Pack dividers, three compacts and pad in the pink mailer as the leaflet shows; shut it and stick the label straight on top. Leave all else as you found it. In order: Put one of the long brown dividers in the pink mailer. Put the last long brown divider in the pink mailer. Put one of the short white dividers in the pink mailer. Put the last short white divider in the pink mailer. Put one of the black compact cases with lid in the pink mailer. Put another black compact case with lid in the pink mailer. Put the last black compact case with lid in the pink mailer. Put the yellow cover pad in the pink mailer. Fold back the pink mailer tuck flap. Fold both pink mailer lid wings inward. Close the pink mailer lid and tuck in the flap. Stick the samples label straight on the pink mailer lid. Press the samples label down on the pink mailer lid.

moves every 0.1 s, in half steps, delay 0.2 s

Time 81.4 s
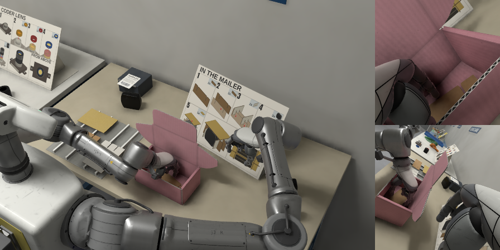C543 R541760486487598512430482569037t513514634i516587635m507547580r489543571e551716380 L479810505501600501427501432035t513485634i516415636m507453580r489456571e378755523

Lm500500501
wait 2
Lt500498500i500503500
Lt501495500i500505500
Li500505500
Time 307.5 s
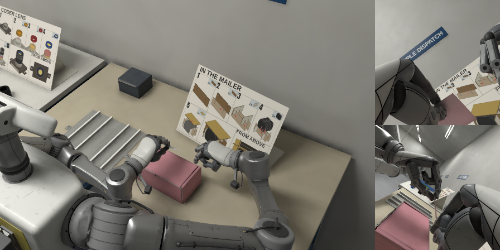C543 R509776495453582533433442547000t523553590i519557636m506547584r489544580e548731386 L480768507547556568468583454000t518455632i518444634m507452568r489454560e377772510

Rt500498499 L497506499t502489495
Rt500499499 L498522501499498498500t502488496
R485500507r500500499 L498532501501496497500i496513494
R468502520 L496536500502496499500t503487496
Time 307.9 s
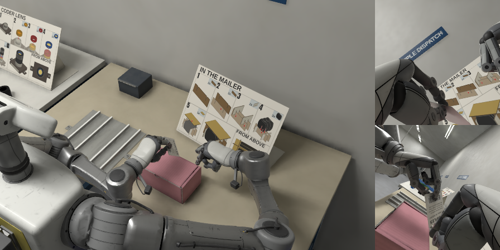C543 R509776495453582533433442547000t523548587i519552635m506547580r489543572e548731386 L480769507547556568468583454000t518454631i526446633m507452568r489454560e376772509

R453506534 L492532495500496500500i494514493e499508491
R444508543 L489524490500498500500t502487496i493514493
R441508545499500498500 L487518487503498498500t502491497i492505498
R440508543 L488518484507500496500t501494498i497504498
